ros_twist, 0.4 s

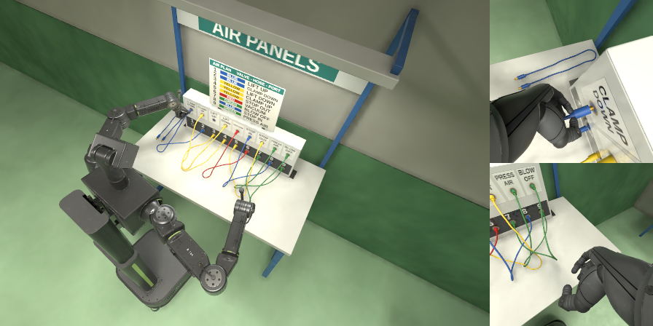R 394 -374 1051, 9 62 -78, 65 -63 -42, 14, tips 14 21 91, 14 58 91, 6 37 63, -8 34 56, -17 33 50. L 695 288 1006, 60 -53 -60, 11 -68 72, 2, tips 14 -29 91, 15 -49 92, 5 -37 62, -9 -33 56, -18 -33 50. Base. Camera -126 -641 2212, 51 29 -81, 61 -79 10

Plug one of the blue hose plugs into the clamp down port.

right_twist: {linear: {x: 0.000, y: 0.000, z: 0.000}, angular: {x: 0.00, y: 0.00, z: 0.00}}
right_gripper: {position: 0.014}
right_thumb: {thumb_x: 0.000, thumb_y: 0.000, thumb_z: 0.000}
right_index: {index_x: 0.000, index_y: 0.000, index_z: 0.000}
right_middle: {middle_x: 0.000, middle_y: 0.000, middle_z: 0.000}
right_ring: {ring_x: 0.000, ring_y: 0.000, ring_z: 0.000}
right_little: {little_x: 0.000, little_y: 0.000, little_z: 0.000}
left_twist: {linear: {x: 0.000, y: 0.000, z: 0.000}, angular: {x: 0.00, y: 0.00, z: 0.00}}
left_gripper: {position: 0.000}
left_thumb: {thumb_x: 0.003, thumb_y: -0.035, thumb_z: -0.016}
left_index: {index_x: 0.006, index_y: 0.033, index_z: -0.018}
left_middle: {middle_x: 0.000, middle_y: 0.000, middle_z: -0.012}
left_ring: {ring_x: 0.000, ring_y: 0.001, ring_z: -0.005}
left_little: {little_x: 0.001, little_y: 0.000, little_z: -0.008}
cmd_vel: {linear: {x: 0.000, y: 0.000}, angular: {z: 0.000}}
